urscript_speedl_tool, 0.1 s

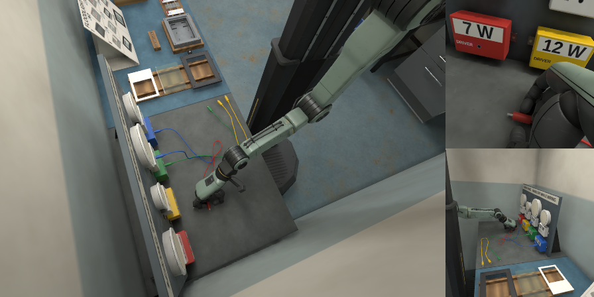R 12 946 126, 11 90 -42, -97 0 -25, 12, tips 22 34 128, 23 79 130, 8 52 89, -13 48 80. Base. Camera 946, 6 92 38, 100 -7 0

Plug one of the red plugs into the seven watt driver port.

speedl(in_tool([0.001, -0.003, -0.005, 0.00, 0.00, 0.00]), a=5)
rq_move(227)
set_thumb([0.000, 0.000, 0.000])
set_index([0.000, 0.000, 0.000])
set_middle([0.000, 0.000, 0.000])
set_ring([0.000, 0.000, 0.000])
set_base([0.000, 0.000, 0.00])
